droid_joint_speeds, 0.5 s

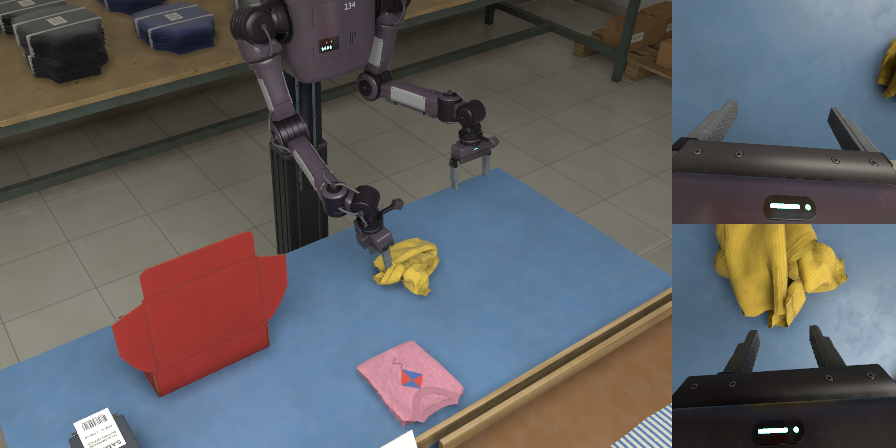R joints 16 -8 11 69 -49 -84 -50, 512 -119 103, 0 26 -97, 100 1 0, 60. L joints -12 -5 14 109 -4 -89 -10, 410 288 150, 14 0 -99, 0 -100 0, 110. Torso joints 930. Base. Camera 1726 -1052 1350, -67 44 -60, 55 83 -1

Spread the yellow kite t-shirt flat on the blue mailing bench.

[0.62, -0.08, -0.32, -0.95, 0.43, 0.12, 0.01, 0.55, -0.01, 0.00, 0.00, 0.01, 0.00, 0.00, 0.00, 0.00, 0.000, 0.000, 0.000, 0.000]
